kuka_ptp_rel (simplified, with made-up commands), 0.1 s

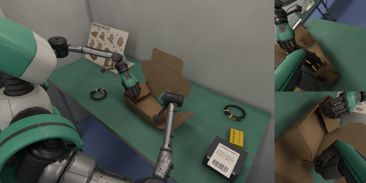R joints 61 42 -47 98 73 -62 -63, 605 -119 61, 52 -4 -85, 0 100 -5, 0, tips 15 39 124, 22 52 126, 4 56 125, -13 60 121, -28 51 110. L joints 103 51 -101 98 122 -52 -60, 506 96 54, 6 -5 -100, 4 100 -5, 42, tips 16 -20 125, 21 -78 126, 4 -76 125, -13 -72 122, -28 -74 109. Torso joints 186. Base. Camera 150 -533 668, 42 65 -63, 82 -57 -5

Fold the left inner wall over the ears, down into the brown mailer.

R: PTP_REL {A1 -0.59, A2 0.16, A3 0.08, A4 0.58, A5 0.01, A6 0.76, A7 -0.36}
L: GRIP(39.6)
